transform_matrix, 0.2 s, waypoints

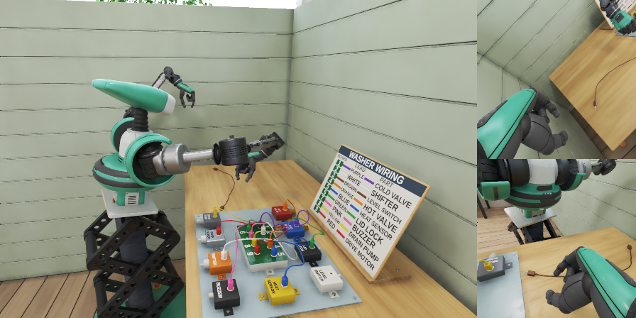R 435 -217 126, -44 -25 -86, -51 86 1, 15, tips 15 26 124, 15 68 125, 6 43 74, -10 40 66, -22 40 59. L 423 387 379, 0 -1 -100, -85 52 0, 16, tips 15 -25 124, 16 -68 125, 7 -43 74, -10 -40 65, -21 -39 60. Base. Camera -155 -1183 594, 48 82 -32, 86 -51 0
right matrix: -0.743 -0.505 -0.438 0.435 -0.439 0.863 -0.250 -0.217 0.504 0.007 -0.863 0.126; gripper: 0.015; thumb: 0.015 0.026 0.124; index: 0.015 0.068 0.125; middle: 0.006 0.043 0.074; ring: -0.010 0.040 0.066; little: -0.022 0.040 0.059
left matrix: -0.524 -0.852 -0.002 0.423 -0.852 0.524 -0.007 0.387 0.007 -0.002 -1.000 0.379; gripper: 0.016; thumb: 0.015 -0.025 0.124; index: 0.016 -0.068 0.125; middle: 0.007 -0.043 0.074; ring: -0.010 -0.040 0.065; little: -0.021 -0.039 0.060
base: 0.000 0.000 0.000

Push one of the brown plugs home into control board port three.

right matrix: -0.634 -0.578 -0.514 0.406 -0.459 0.816 -0.351 -0.190 0.622 0.014 -0.783 0.086; little: -0.021 0.040 0.059
left matrix: -0.524 -0.852 -0.002 0.423 -0.852 0.524 -0.008 0.386 0.008 -0.002 -1.000 0.380; gripper: 0.015; thumb: 0.016 -0.026 0.124; index: 0.015 -0.069 0.125; middle: 0.006 -0.043 0.074
